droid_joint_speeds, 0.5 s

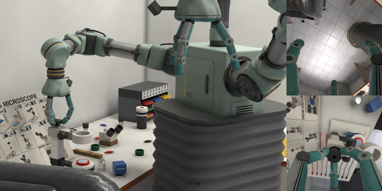R joints 104 48 -101 101 -115 106 97, 500 -270 223, 0 0 -100, -19 98 0, 29, tips 0 -21 147, 19 12 146, -20 11 146. L joints 151 50 -127 76 -119 149 -131, 427 420 505, -1 0 -100, 0 -100 0, 142, tips 0 82 147, 71 -41 147, -71 -41 147. Torso joints 334. Base. Camera 998 1191 638, -49 -85 -21, -87 50 2

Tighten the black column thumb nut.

[-0.12, 0.01, 0.17, 0.00, -0.14, 0.16, 1.73, 0.90, 0.000, 0.000, 0.000, 0.000, 0.000, 0.000, 0.000, 0.000, 0.000, 0.00, -0.01, 0.00, -0.01, 0.00, 0.00, -0.01, 0.00, 0.000, 0.000, 0.000, 0.000, 0.000, 0.000, 0.000, 0.000, 0.000, -0.002, 0.000, 0.000, 0.000]
